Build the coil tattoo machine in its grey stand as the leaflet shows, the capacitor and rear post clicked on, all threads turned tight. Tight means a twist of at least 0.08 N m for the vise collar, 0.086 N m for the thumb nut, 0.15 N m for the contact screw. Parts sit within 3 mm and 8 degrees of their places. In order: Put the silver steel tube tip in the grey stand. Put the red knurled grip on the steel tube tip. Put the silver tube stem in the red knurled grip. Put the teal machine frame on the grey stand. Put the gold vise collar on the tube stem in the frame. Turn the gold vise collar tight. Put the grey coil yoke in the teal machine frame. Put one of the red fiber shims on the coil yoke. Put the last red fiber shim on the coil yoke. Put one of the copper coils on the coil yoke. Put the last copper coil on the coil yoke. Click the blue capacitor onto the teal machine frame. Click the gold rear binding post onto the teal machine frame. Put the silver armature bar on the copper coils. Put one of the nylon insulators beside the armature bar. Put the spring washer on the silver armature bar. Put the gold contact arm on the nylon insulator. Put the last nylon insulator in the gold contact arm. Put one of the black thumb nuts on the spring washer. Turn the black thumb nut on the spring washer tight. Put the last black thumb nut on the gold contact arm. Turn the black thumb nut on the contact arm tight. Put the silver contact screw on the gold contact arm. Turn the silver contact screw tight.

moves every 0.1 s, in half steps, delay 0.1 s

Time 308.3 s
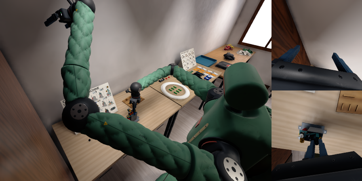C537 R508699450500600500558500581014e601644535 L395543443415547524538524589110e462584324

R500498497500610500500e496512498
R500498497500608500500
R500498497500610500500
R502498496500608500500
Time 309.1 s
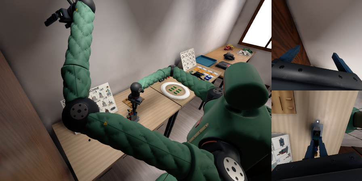C537 R508699450500600500582500442014e601648534 L395543443415547524538524589110e462584324

R500496497500610500500e493512495
R500498497501610502500
R502498496501608502500
R502496496500608500500e493514495
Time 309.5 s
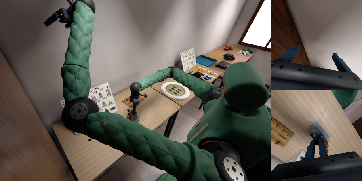C537 R508699450500600500512500401014e601650534 L395543443415547524538524589110e462584324

R500496497500608500500
R500496497500610500500
R502496496500608500500
R502496496500608500500e493512495
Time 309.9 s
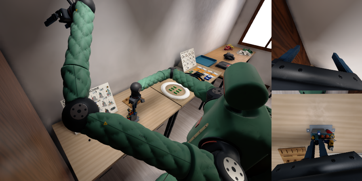C537 R508699450500600500435500424014e602653534 L394543443415547524538524589110e462584324

R500496497500608500500
R500496497500610500500
R500496497500610500500
R500496497500600500500e492514494
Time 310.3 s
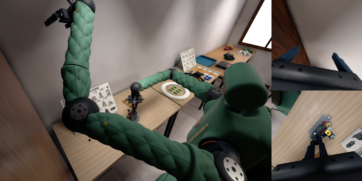C537 R508699450500600500400500496014e602656533 L395543443415547524538524589110e462584324

R500498497500564500500
R500498497500520500500
hold
hold
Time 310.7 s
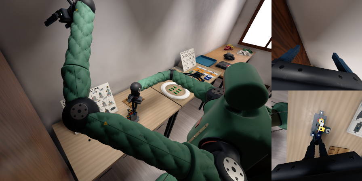C537 R508699450500600499406500534014e602657533 L395543443415547524538524589110e462584324

R500496497500502500510
R500496497501496502508
R500496497501456502500
R503498497502414499500
R503498497502398499500
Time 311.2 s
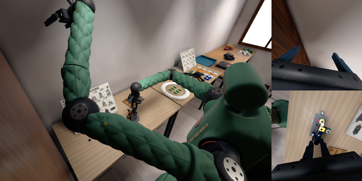C537 R508699450500600500402500520022e602657533 L394543443415547524538524589110e462584324

R502496496500392500500e492486499
R500496497500392500500
R500496497500394500500
R502498496500394500500
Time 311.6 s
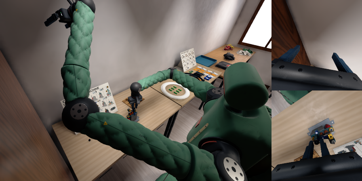C537 R508699450500600500417500444022e601654533 L395543443415547524538524589110e462584324

R500496497500394500500e497490503
R500496497500396500500
R502496496500396500500
R502498496500394500500
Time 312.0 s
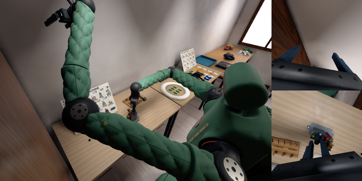C537 R508699450500600500483500402022e601651534 L395543443415547524538524589110e462584324

R500496497500394500500e496490501
R500496497500396500500
R500496497500394500500
R502498496500394500500
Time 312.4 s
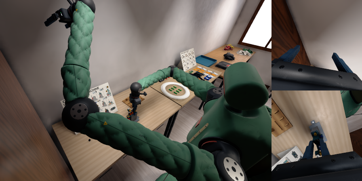C537 R508699450500600500559500419022e601649534 L395543443415547524538524589110e462584324

R502498496500396500500e496492501
R500496497500394500500
R500496497500394500500
R500496497500394500500
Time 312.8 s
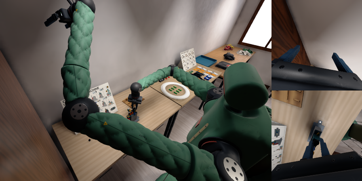C537 R508699450500600500599500487022e601646535 L395543443415547524538524589110e462584324

R503498497500396500500
R503498497500396500500e493492498
R500496497502396499500
R500496497502394499500
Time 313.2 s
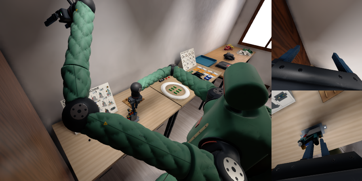C537 R508700450500600500578501563022e601645535 L395543443415547524538524589110e462584324

R502496496500394500500
R500496497500394500500e494494499
R500498497500396500500
R502498496500396500500
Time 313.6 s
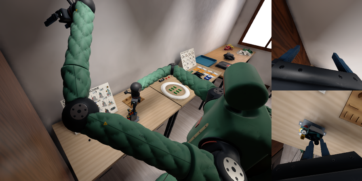C537 R508699450500600500497500600022e601642535 L395543443415547524538524589110e462584324

R502496496500428500500
R500496497500470500500
hold
hold
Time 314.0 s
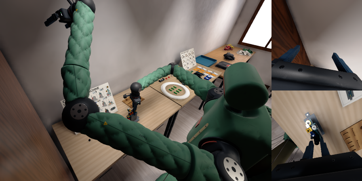C537 R508699450500600500456500590022e601642535 L395543443415547524538524589110e462584324

R502496499500500500489
R502496499500506500500
R500498497502544499500e490500498
R502498496502586499500
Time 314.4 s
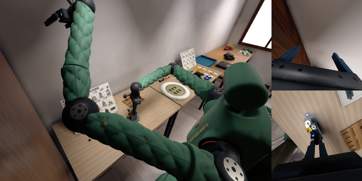C537 R508699450500600499462500592014e601642535 L395543443415547524538524589110e462584324

R500498497501604502500
R500498497501604502496
R500498497500606500500
R500498497500606500500e496512498
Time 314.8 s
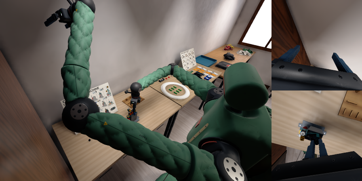C537 R508699450500600500538500593014e601643535 L395543443415547524538524589110e462584324

R502498496500604500500
R502498496500606500500
R500498497501606502500e495512497
R500498497501606502500
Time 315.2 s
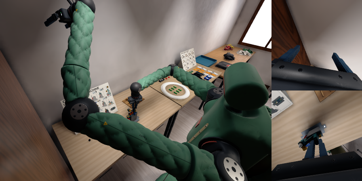C537 R508699450500600500593500537014e601645535 L395543443415547524538524589110e462584324

R500498497500606500500
R500498497500608500500
R500498497500606500500e496510498
R500498497501604502500
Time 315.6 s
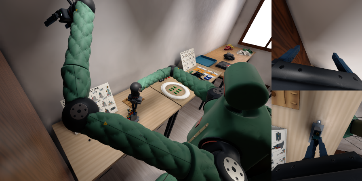C537 R508699450500600500591500458014e601648534 L395543443415547524538524589110e462584324

R502496496501604502500
R500496497501606502500
R500496497500608500500
R500496497500604500500e495512497
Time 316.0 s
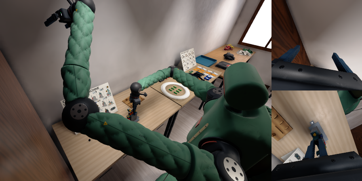C537 R508699450500600500522500403014e601651534 L394543443415547524538524589110e462584324

R502498496501604502500
R502496496501606502500
R500496497500608500500e493514495
R500496497500604500500
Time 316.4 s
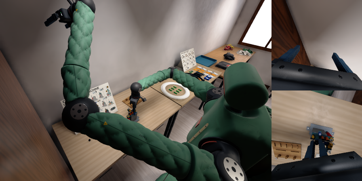C537 R508699450500600500454500411014e602652534 L395543443415547524538524589110e462584324

R500496497500604500500
R500496497500604500500
R502498496500604500500e492514494
R502498496500606500500
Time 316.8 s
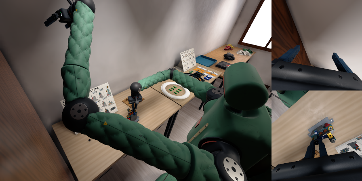C537 R508699450500600500404500471014e601655533 L394543443415547524538524589110e462584324

R500496497500606500500
R500496497500574500500
R500498497500530500500
hold
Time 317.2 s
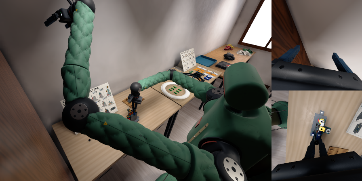C537 R508699450500600500406500533014e602658533 L395543443415547524538524589110e462584324

hold
R500498497500500500510
R500498497500494500508
R500498497501456502500e494492499
R500498497501414502500
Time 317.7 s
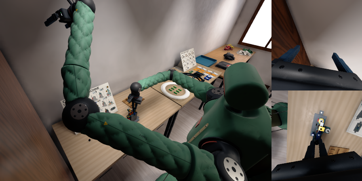C537 R508699450500600499405500533014e602658533 L395543443415547524538524589110e462584324

R503496497502396499500
R503496497502392499500
R500496497500396500500
R502496496500396500500e492488499
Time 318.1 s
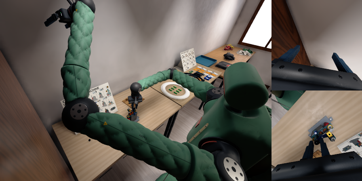C537 R508699450500600500408500462022e601655533 L394543443415547524538524589110e462584324

R502498496500392500500
R500496497500394500500
R500496497500396500500
R502498496500394500500e494490499
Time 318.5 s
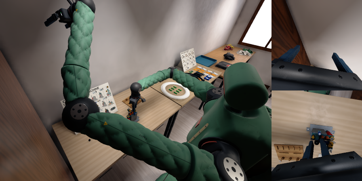C537 R508699450500600500463500407022e601652534 L395543443415547524538524589110e462584324

R502498496500396500500
R500496497500394500500
R500496497500394500500
R500496497500392500500e496492501
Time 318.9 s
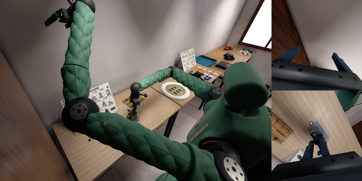C537 R508700450500600500541500409022e601650534 L395543443415547524538524589110e462584324

R503498497500396500500
R503496497500396500500
R500496497500394500500
R500496497500394500500e490490498
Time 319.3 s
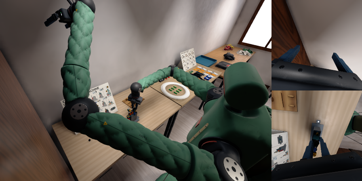C537 R508699450500600500595500468022e601647534 L395543443415547524538524589110e462584324

R500498497500394500500
R500496497500396500500
R502498496502394499500
R502498496500394500500e489492496
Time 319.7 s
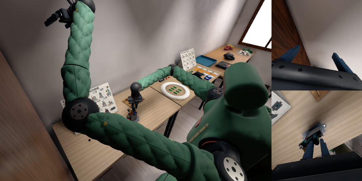C537 R508699450500600500589500546022e601645535 L395543443415547524538524589110e462584324

R500496497500396500500
R500494497500396500500
R502498496500396500500
R502498496500394500500e494496499
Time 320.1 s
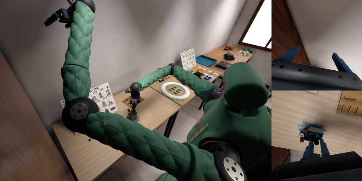C537 R508699450500600500528500596022e601643535 L395543443415547524538524589110e462584324

R500498497500394500500
R500496497500426500500
R502496499500470500500
hold
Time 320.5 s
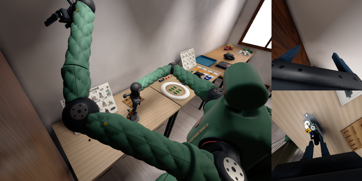C537 R508700450500600499458500591022e601642535 L395543443415547524538524589110e462584324

hold
R500496497503500500489
R500496497503506500500
R501498494500544500500
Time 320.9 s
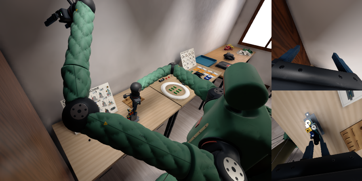C537 R508699450500600500456500590022e601641535 L395543443415547524538524589110e462584324

R502498496500586500500e496510498
R500498497500606500500
R500498497500606500496
R502498496500604500500e496514498
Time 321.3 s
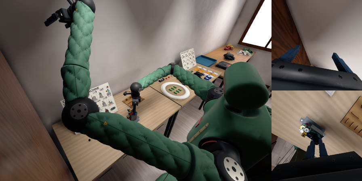C537 R508699450500600500508500600014e601643535 L395543443415546524538524589110e462584324

R502498496501606502500
R500498497501606502500
R500496497500606500500e496512498
R500496497498604501500
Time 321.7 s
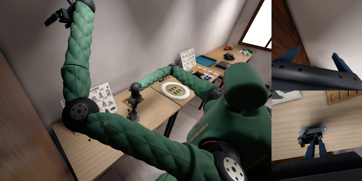C537 R508699450500600500578500562014e601645535 L394543443415547524538524589110e462584324

R500498497501606502500
R502498496501604502500e495512497
R500496497500606500500
R500496497500608500500
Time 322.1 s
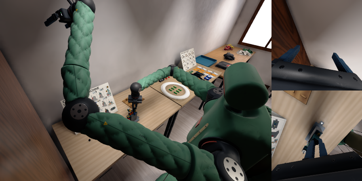C537 R508699450500600500599500488014e601647534 L395543443415547524538524589110e462584324

R500496497501604502500
R500498497501606502500e495512497
R502496496500606500500
R502496496500604500500
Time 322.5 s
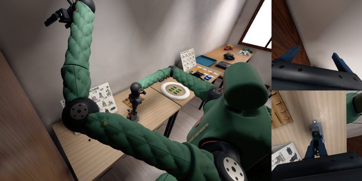C537 R508699450500600500559500419014e601649534 L395543443415547524538524589110e462584324

R500496497501606502500
R500496497501606502500e495512497
R500496497500606500500
R500496497500606500500
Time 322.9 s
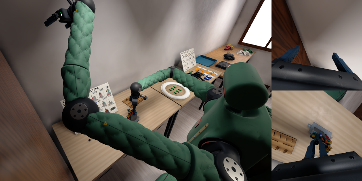C537 R508699450500600500473500404014e601652534 L395543443415547524538524589110e462584324

R502498496500606500500
R502498496501606502500e497514497
R500496497500608500500
R500496497500604500500
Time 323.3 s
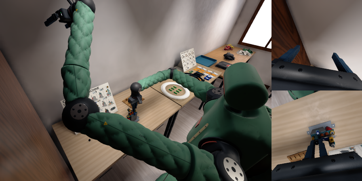C537 R508700450500600500417500445014e602654533 L395543443415547524538524589110e462584324

R500496497500606500500e492516494
R500496497500606500500
R500496497500576500500
R502496496501530502500
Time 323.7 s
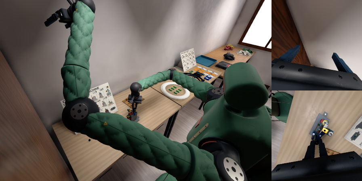C537 R508699450500600500402500522014e601657533 L394543443415547524538524589110e462584324

hold
R500496497500500500500
R500496497500500500510
R500496497500500500508
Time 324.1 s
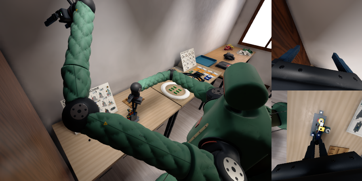C537 R508699450500600500406500534014e601658533 L395543443415547524538524589110e462584324

hold
R502498499500468500500
R502498499500424500500e496490501
R502498496500400500500
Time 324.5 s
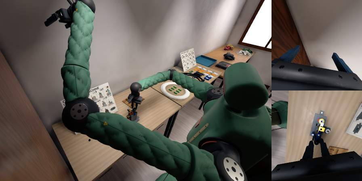C537 R508699450500600500403500525022e602657533 L395543443415547524538524589110e462584324

R502496496500394500500
R500496497500394500500
R500496497500394500500e496490501
R502498496500396500500
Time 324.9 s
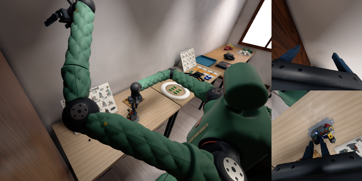C537 R508699450500600500420500440022e601653533 L395543443415547524538524589110e462584324

R502498496500396500500
R500496497500394500500
R500496497500394500500e493488501
R500498497500394500500
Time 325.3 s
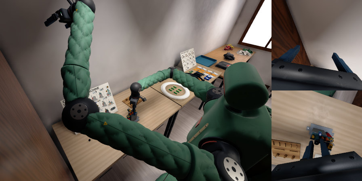C537 R508700450500600500477500403022e601652534 L395543443415547524538524589110e462584324

R500496497500396500500
R502496496500394500500
R502496496500394500500e496490501
R502496499500396500500
